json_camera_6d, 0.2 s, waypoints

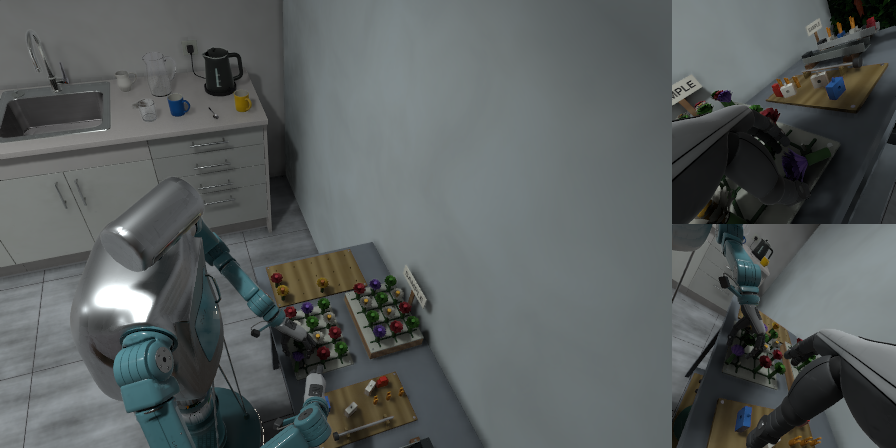R -63 473 1269, -4 51 86, 12 -85 51, 96, tips 15 -12 123, 21 106 124, 4 106 125. L -128 435 1530, 7 88 48, -99 -1 16, 54, tips 15 -12 125, 21 -81 126, 4 -82 126. Base. Camera 1424, 6 -71 -70
{"right": {"position": [-0.063, 0.473, 1.269], "rotation": [-0.993, -0.117, 0.028, 0.115, -0.855, 0.506], "gripper": 0.096, "thumb": [0.015, -0.012, 0.123], "index": [0.021, 0.106, 0.124], "middle": [0.004, 0.106, 0.125]}, "left": {"position": [-0.128, 0.435, 1.530], "rotation": [-0.143, 0.483, -0.864, -0.988, -0.011, 0.157], "gripper": 0.054, "thumb": [0.015, -0.012, 0.125], "index": [0.021, -0.081, 0.126], "middle": [0.004, -0.082, 0.126]}, "base": [0.000, 0.000, 0.000]}

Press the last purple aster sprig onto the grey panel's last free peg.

{"right": {"position": [-0.062, 0.473, 1.269], "rotation": [-0.993, -0.117, 0.028, 0.115, -0.855, 0.506], "gripper": 0.096, "thumb": [0.015, -0.012, 0.123], "index": [0.021, 0.106, 0.124], "middle": [0.004, 0.106, 0.125]}, "left": {"position": [-0.127, 0.437, 1.532], "rotation": [-0.143, 0.484, -0.863, -0.987, -0.011, 0.158], "gripper": 0.054, "thumb": [0.015, -0.013, 0.125], "index": [0.021, -0.081, 0.126], "middle": [0.004, -0.082, 0.125]}, "base": [0.000, 0.000, 0.000]}
